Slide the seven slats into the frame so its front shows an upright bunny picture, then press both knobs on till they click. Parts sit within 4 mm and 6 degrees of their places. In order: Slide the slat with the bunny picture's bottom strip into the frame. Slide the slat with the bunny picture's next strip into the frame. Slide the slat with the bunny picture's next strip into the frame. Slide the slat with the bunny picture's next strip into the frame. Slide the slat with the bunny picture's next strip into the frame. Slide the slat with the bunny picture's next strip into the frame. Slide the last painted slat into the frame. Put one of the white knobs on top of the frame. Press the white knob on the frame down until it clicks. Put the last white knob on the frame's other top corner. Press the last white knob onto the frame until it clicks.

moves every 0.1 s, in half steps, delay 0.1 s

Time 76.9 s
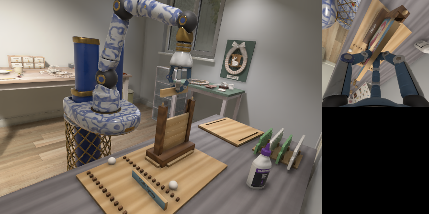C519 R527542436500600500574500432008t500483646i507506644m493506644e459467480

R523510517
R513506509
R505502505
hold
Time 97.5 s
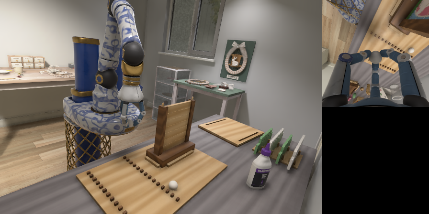C519 R483566412500600499571500430024t500480645i518510645m482510646e450466476

R555408513
R557410514
R566420516500502500500
R573432519
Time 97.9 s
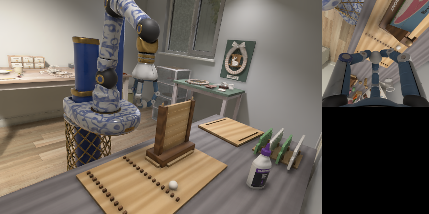C519 R496548415500600499571499429024t500480645i518511645m482510646e448465479

R573458519
R565484519
R549504512
R531510509
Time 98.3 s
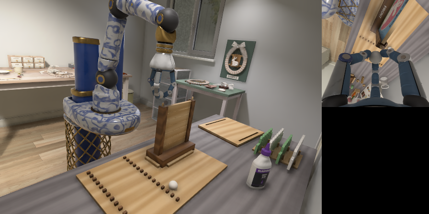C519 R508545418500600499571500429024t500480645i518511645m482510646e454466478

R515508502
R504504501
hold
R500500500
